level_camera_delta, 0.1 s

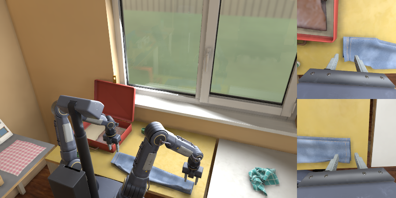R 216 1178 978, -4 100 2, 93 5 -36, 50. L -267 1148 1233, 5 100 -2, 91 -5 -41, 50. Base. Camera 1245, -2 52 85, 100 3 0

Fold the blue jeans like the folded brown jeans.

R502517500500503500500 L499500501500497500500 B500500500
